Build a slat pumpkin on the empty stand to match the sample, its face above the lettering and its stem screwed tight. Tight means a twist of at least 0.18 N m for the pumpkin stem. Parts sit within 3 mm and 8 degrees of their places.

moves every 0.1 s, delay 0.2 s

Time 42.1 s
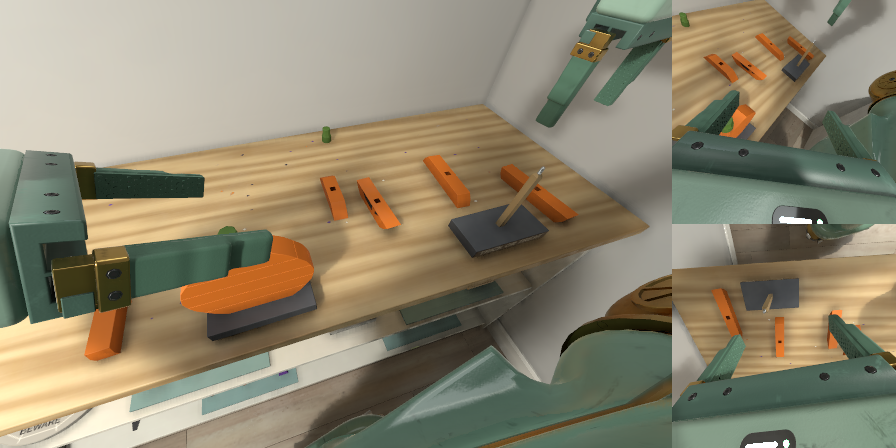C550 R577545334500600499411500454110e612487271 L479540287570549551567478429110e380550242

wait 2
R500502501
R501505502501500502500
R501509504502500503500
R501513506504500504500e508510500 L501499499
R500517508504499505500e509512501
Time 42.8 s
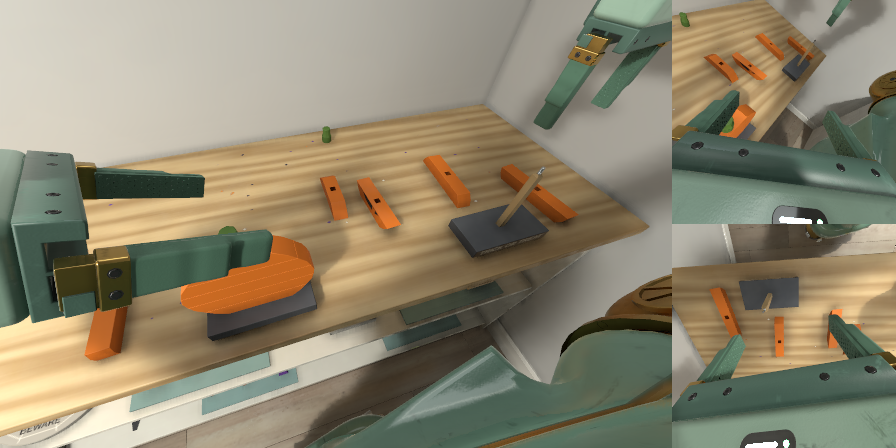C550 R577547335499600500411499454110e613488271 L479540287570549551567478429110e380551242

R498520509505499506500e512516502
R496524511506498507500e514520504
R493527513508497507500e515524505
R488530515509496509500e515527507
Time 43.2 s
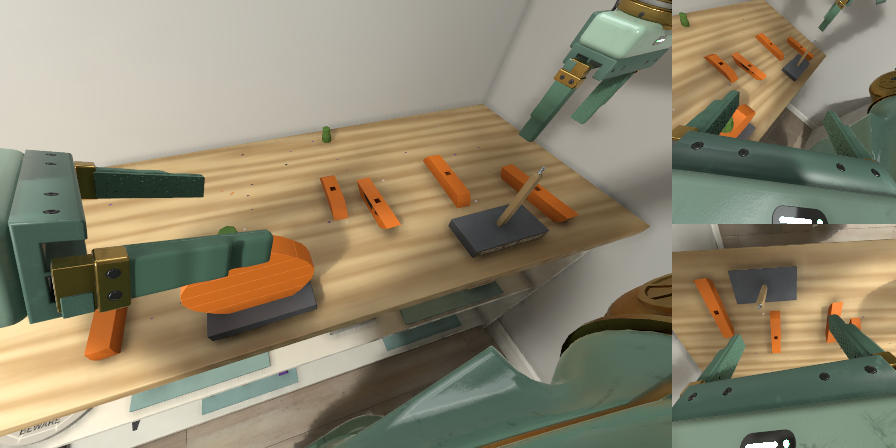C550 R576556339490599507412494453110e618495272 L479540287570549551567478429110e380550242

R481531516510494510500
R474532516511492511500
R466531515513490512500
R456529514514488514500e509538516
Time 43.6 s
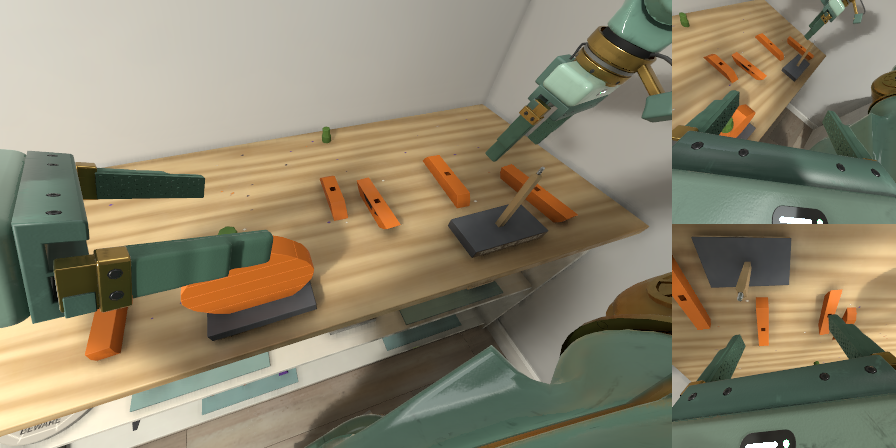C550 R570568345477596517416490446110e623504275 L479540287570549551567478429110e380551242

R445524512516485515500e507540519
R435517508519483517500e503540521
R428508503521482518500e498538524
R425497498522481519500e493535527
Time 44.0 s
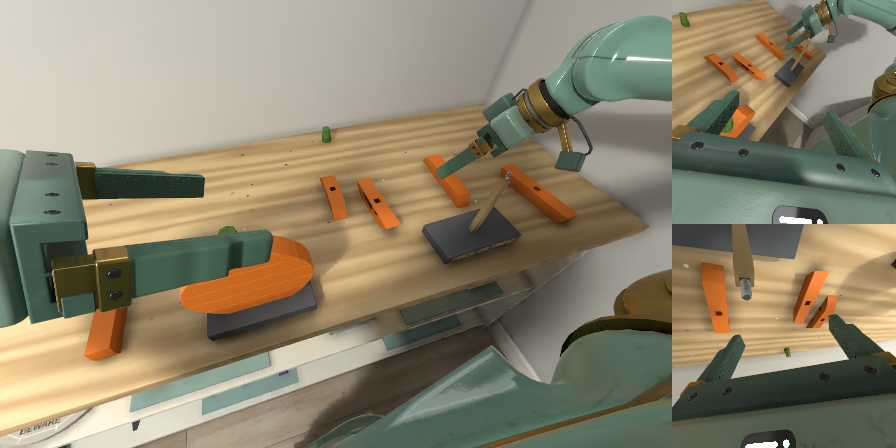C550 R547580351451581531434488426110e626524285 L479540287570549551567478429110e380550242

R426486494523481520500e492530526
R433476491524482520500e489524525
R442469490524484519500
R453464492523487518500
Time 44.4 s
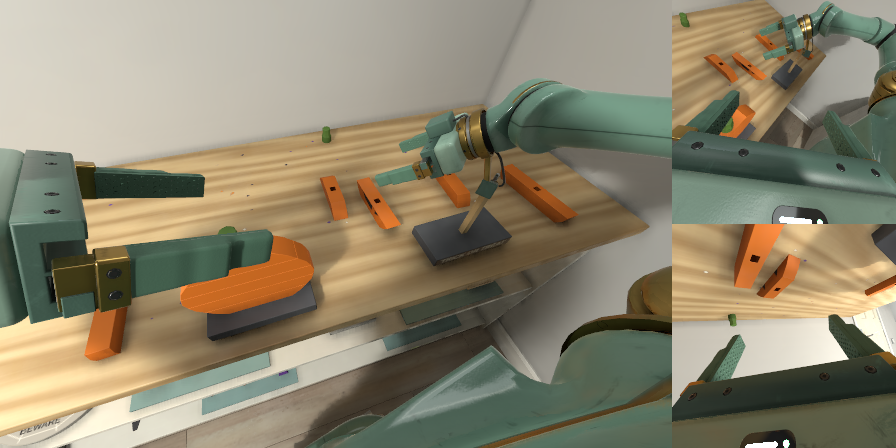C550 R517575349423553535458499409110e623537296 L479540287570549551567478429110e380550242

R464461495522489518500
R474460496521490516500e492506512
R481461496520491514500e494502509
R486463495519491513500
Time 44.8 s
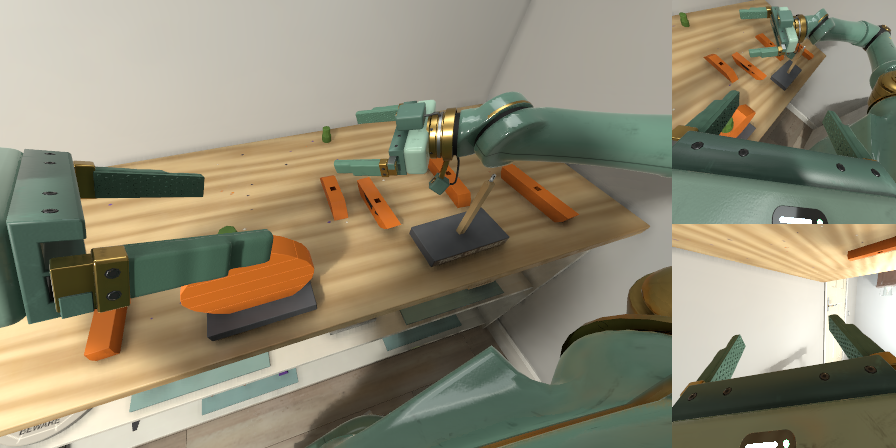C550 R502562347409525533471517406110e620542301 L479540287570549551567478429110e380550242

R489469491518489510500
R491473488518488507500e496501505
R492479484517486504500e495501506
R493489480516484501500e495502506
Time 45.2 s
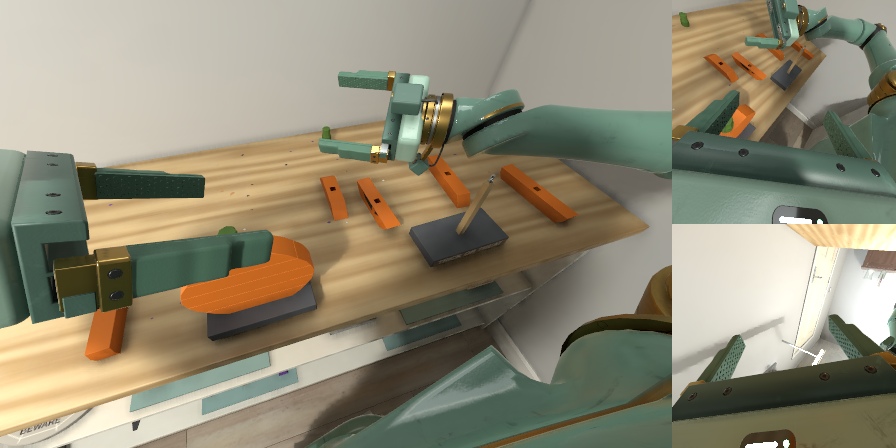C550 R495547343402500521481541411110e617543305 L479540287570549551567478429110e380551242

R494495479516484498500e495502506
R495503479515484495500
R496512481515485491500
R499519484515487488500
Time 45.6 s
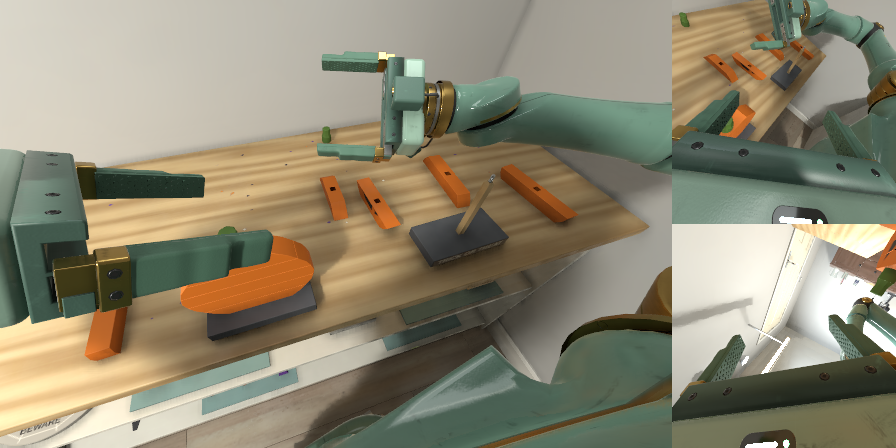C550 R493544336400499500499558419110e615543307 L479540287570549551567478429110e380550242

R502525488514488485500e494502506
R504530491514489482500
R507535494516490480500
R509536496518491480500
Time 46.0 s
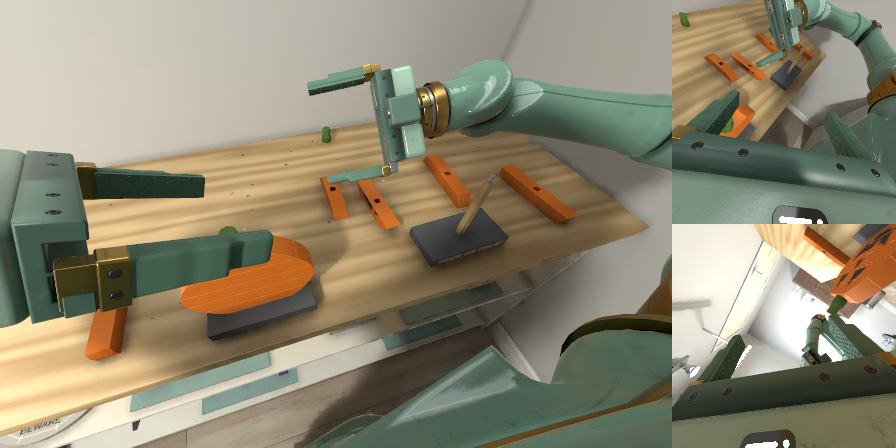C550 R493553330403518483525571434110e613543310 L479540287570549551567478429110e380551242

R513538497519491479500
R516539499520490478500
R519538501522489478500e495502505
R521536504522489478500
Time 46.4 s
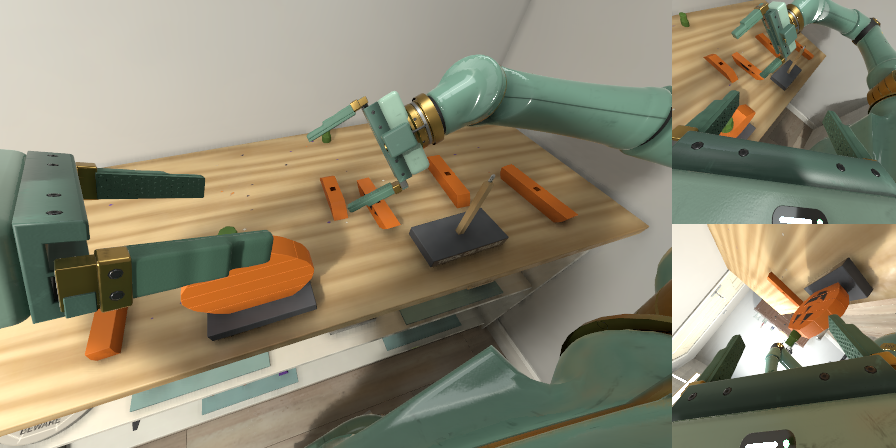C550 R498571328419554479558573463110e610542312 L479540287570549551567478429110e380551242

R522533506522489479500
R523529508522489479500
R524524509522489480500
R523519512520489481500
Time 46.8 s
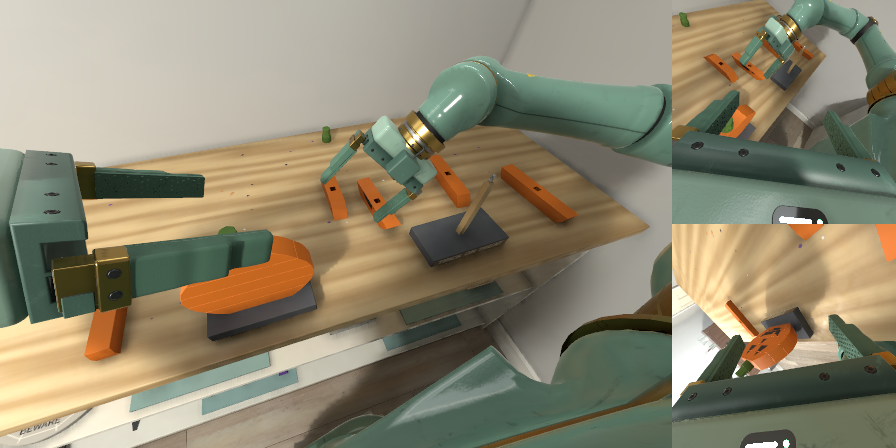C550 R507585330442580489581558495110e609542314 L479540287570549551567478429110e380550242

R522515513518491482500
R521511514517492484500
R519506514516493485500
R517504513515494487500
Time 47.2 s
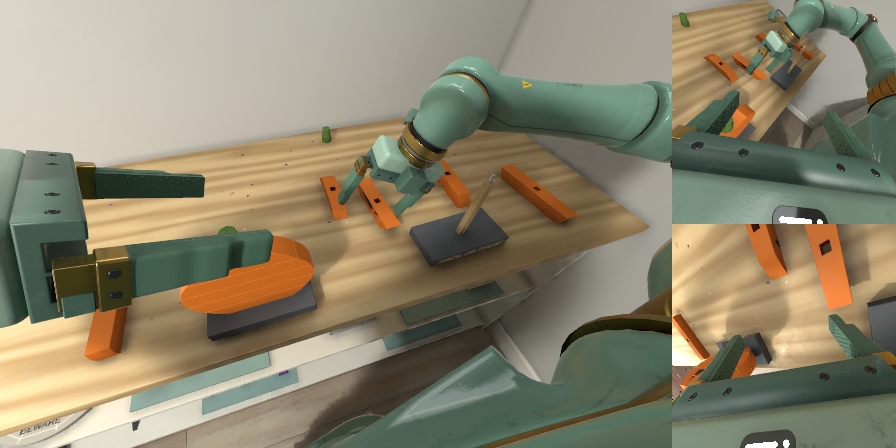C550 R516591335462592504591537518110e607542315 L479540287570549551567478429110e380550242

R514501513513496488500e498502503
R513500512511497490500
R511499510510497491500
R509498508508498493500
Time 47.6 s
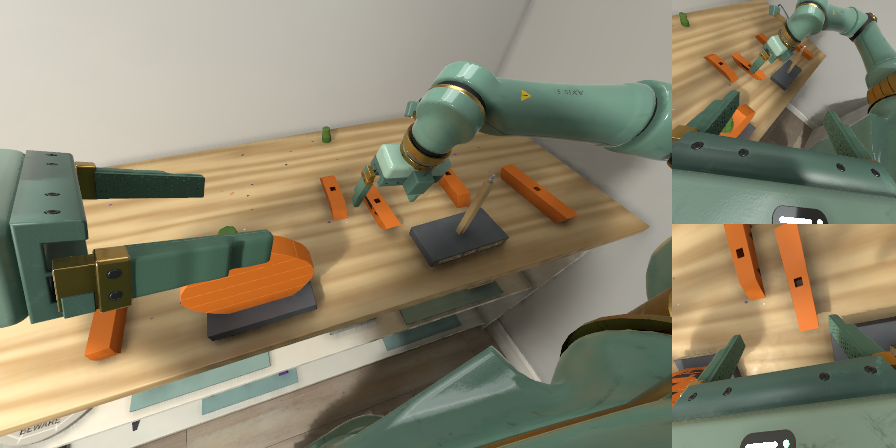C550 R523593341478595521594516530110e606541316 L479540287570549551567478429110e380550242

R507497507507499494500
R505498505505499496500
R504499503504499497500
R502499502
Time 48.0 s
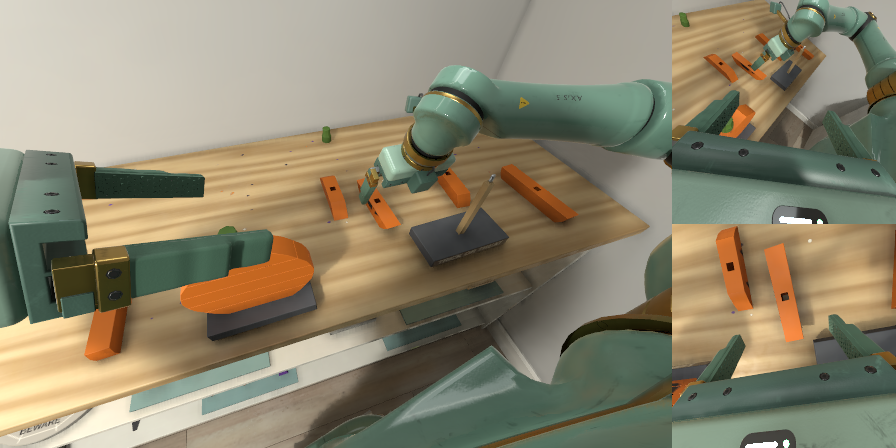C550 R526592345486594532594502534110e606541317 L479540287570549551567478429110e380550242

hold
R500499500
hold
hold
hold
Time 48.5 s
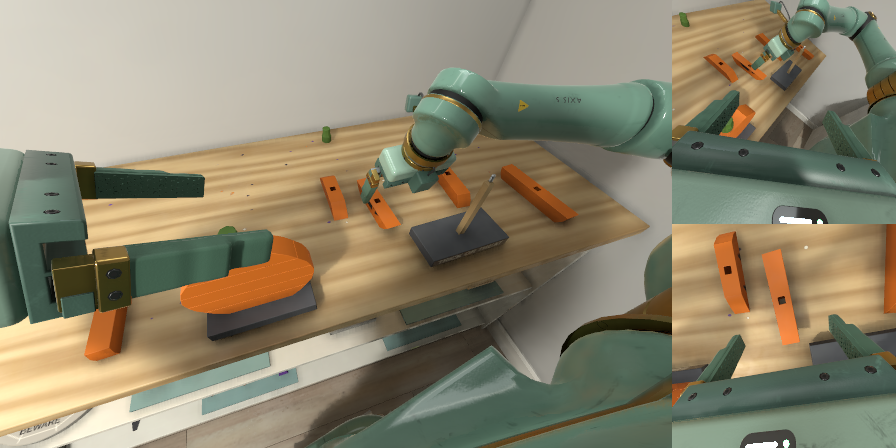C550 R527592346487593533594500535110e606541317 L479540287570549551567478429110e380550242

R500513500500500500460
R500527501500500499460
R500540501500500499468
R500545501
R500539500
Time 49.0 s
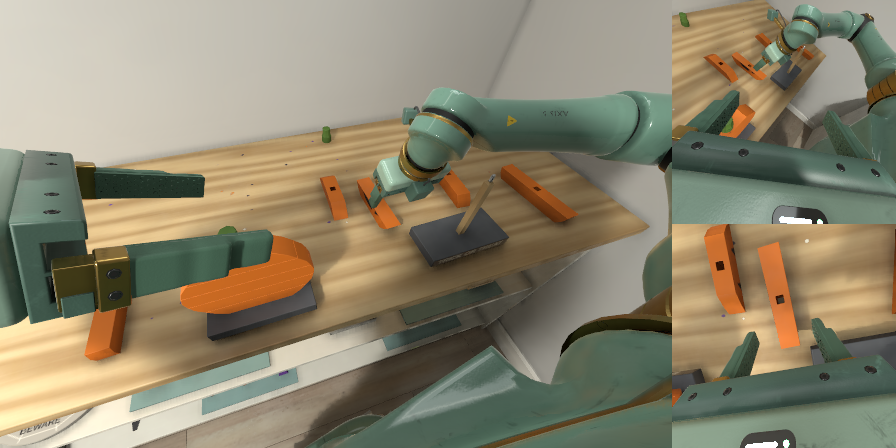C550 R527602346488594533594499534064e605544317 L479540287570549551567478429110e380550242

R500528500
R501514499
hold
R500500499
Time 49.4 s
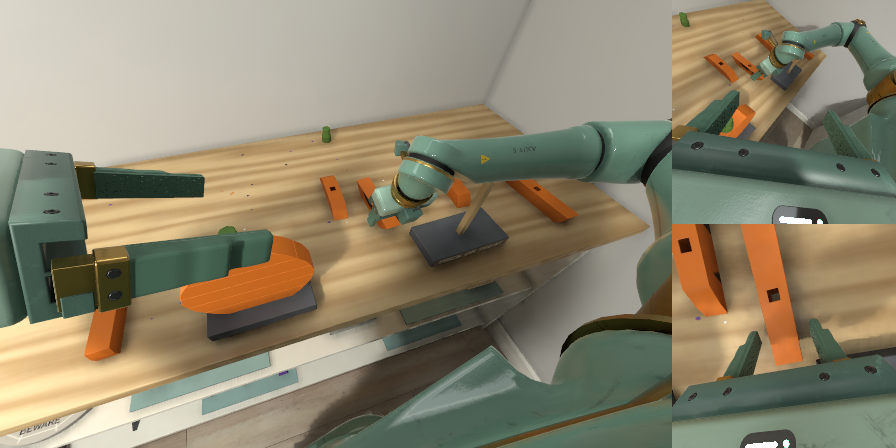C550 R527614346488594533594499535064e604549318 L479540287570549551567478429110e380550242

hold
R500500500500500500460
R500499500500500500460
R500499500500500500460
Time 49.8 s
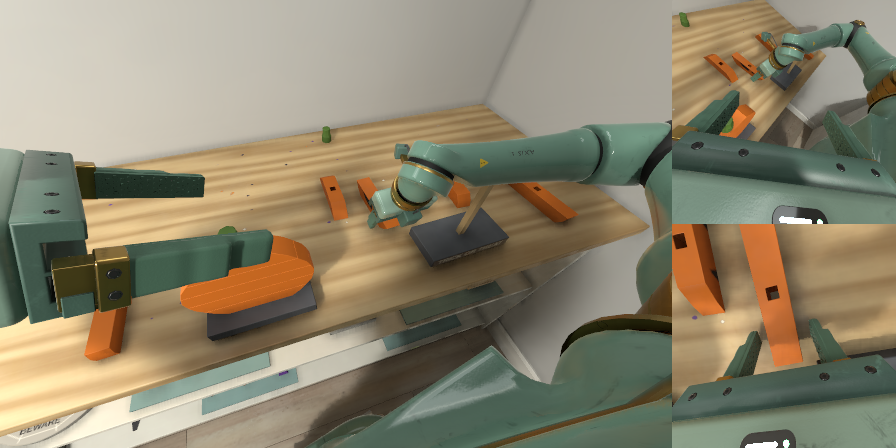C550 R527615346488593533594500535059e604549318 L479540287570549551567478429110e380550242

R500499500500500500490
R501497500500500500490
R503487502500500500490
R507476504501498501500
R512470507501493500500
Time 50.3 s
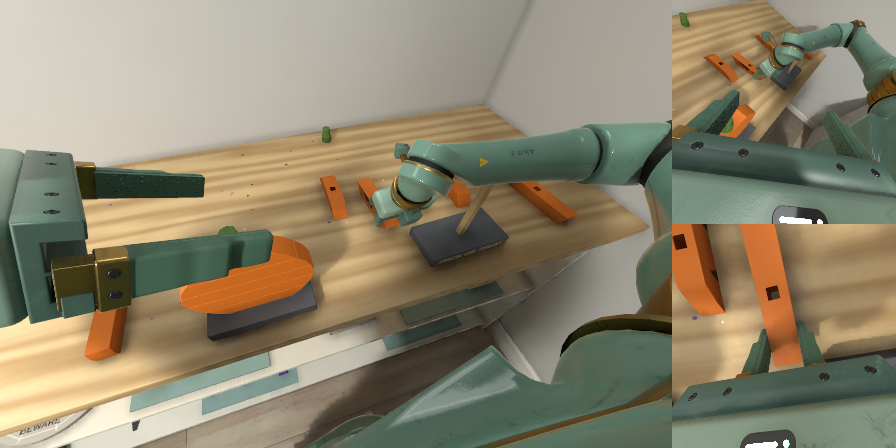C550 R527614346488594533594500535033e604548317 L479540287570549551567478429110e380550242

R515470509500487500500
R516473510500483500500
R516476509500481500500
R517477508500481500500
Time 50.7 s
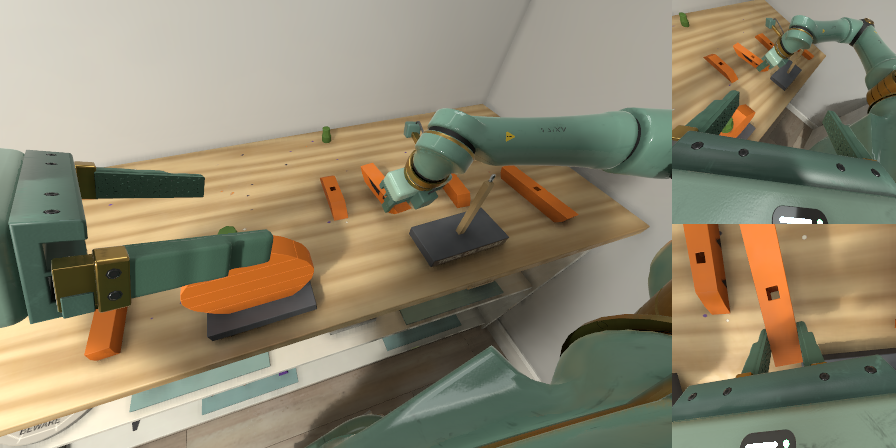C550 R532602350484593532589500546033e611543311 L479540287570549551567478429110e380550242

R518478507500481500500
R519478506501482500500
R520479505501482500500
R520479504500481500500
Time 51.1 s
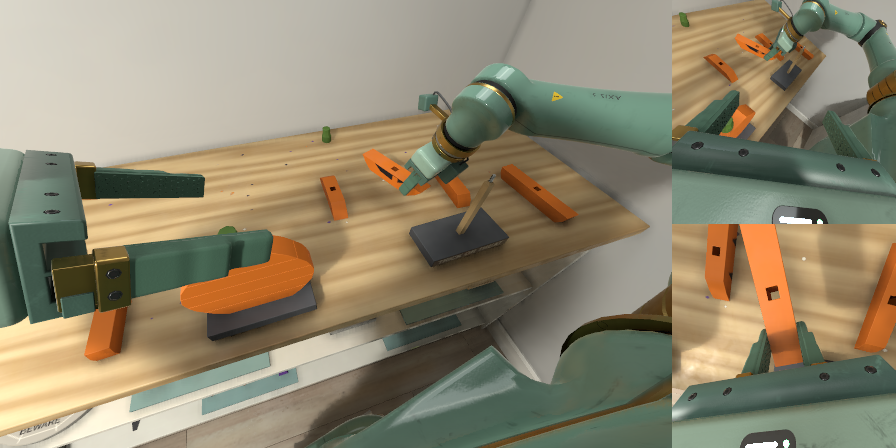C550 R539593353475593526572500569033e618540304 L479540287570549551567478429110e380550242

R520480502500481500500
R521480500500481500500
R522480498500481499500
R522481496500481500500
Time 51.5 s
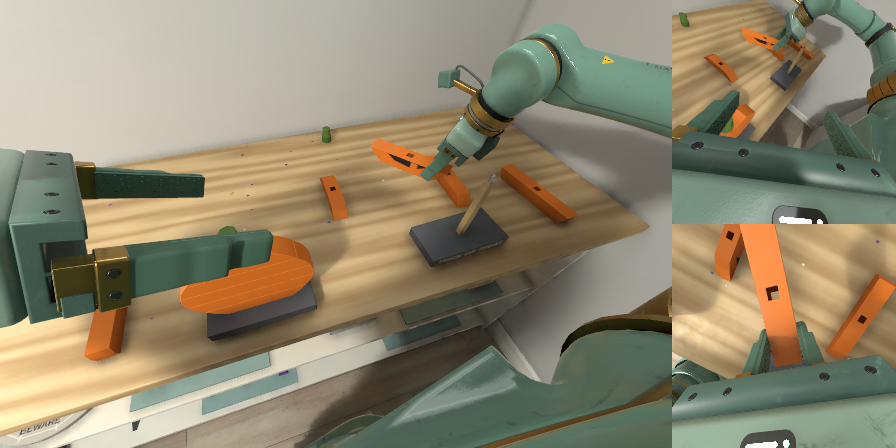C550 R546585354470593520554500584033e621538300 L479540287570549551567478429110e380550242

R522482495500482500500
R522482493500482500500
R522482491500481499500
R522483489500481499500
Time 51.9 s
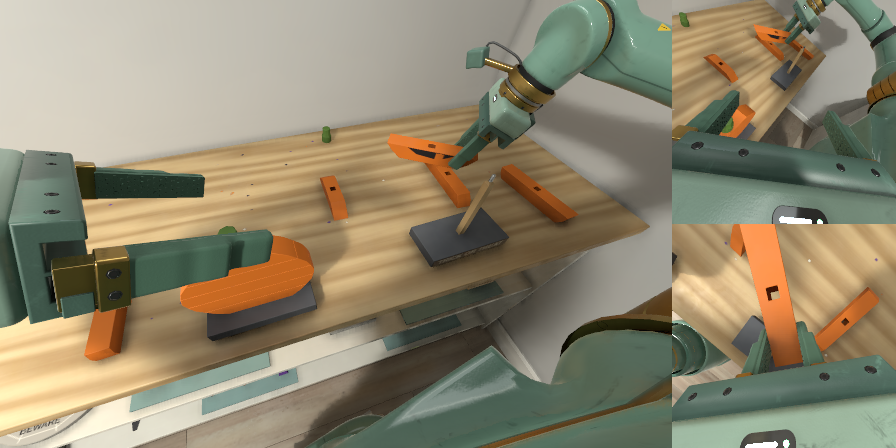C550 R557577353465593510527500596033e624537294 L479540287570549551567478429110e380550242

R522484487500481500500
R522485485500481500500
R522486484500481499500
R521489482500482499500e504501492
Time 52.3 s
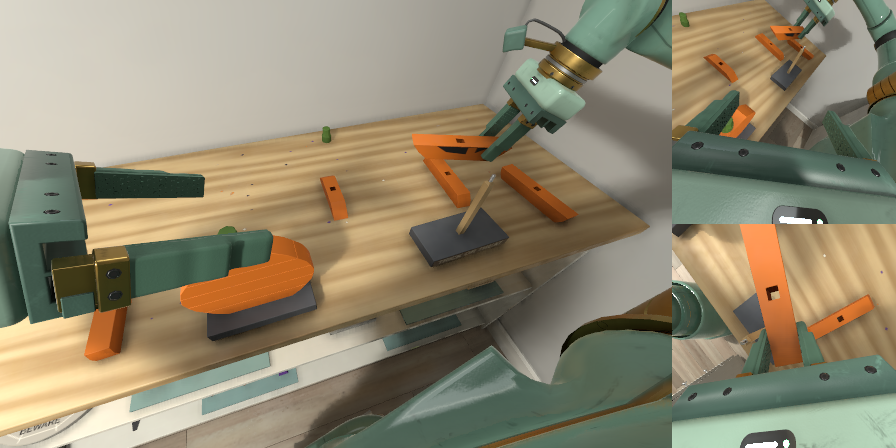C550 R566570348463593500499500600033e626536290 L479540287570549551567478429110e380550242

R520491482500483499500
R516496485500486500500
R511502489499490499500
R505503494499494499500
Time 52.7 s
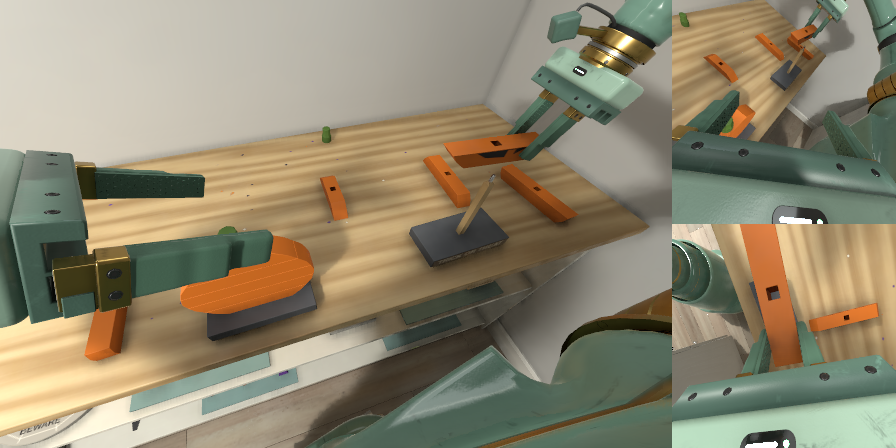C550 R574565342465593492474499597033e628536285 L479540287570549551567478429110e380551242

hold
hold
hold
R498501499
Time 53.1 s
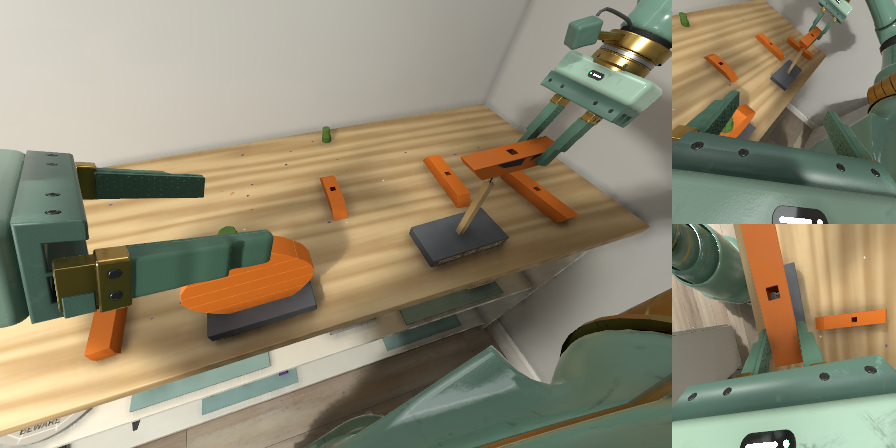C550 R576566339466593488467500594033e628536285 L479540287570549551567478429110e380550242

R496505498501501501500
R495508498
R497511498
R499513499
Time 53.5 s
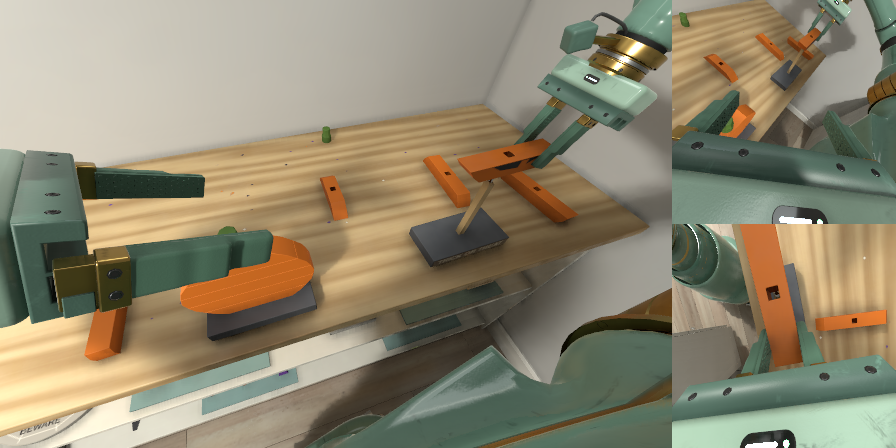C550 R575568339466593489468499595033e628536284 L479540287570549551567478429110e380550242

R500513499
R500512500
R500512500
R500516500
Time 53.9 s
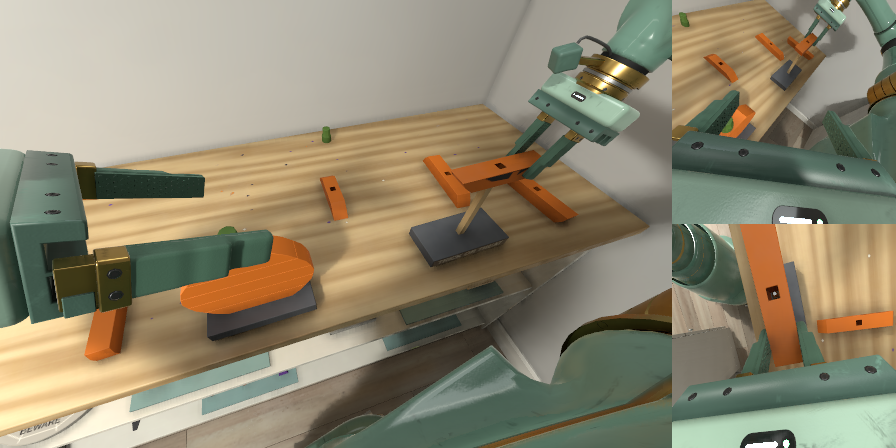C550 R575574339465593489468499595033e629536283 L479540287570549551567478429110e380550242

R502524501
R502530501
R502533501
R502535501
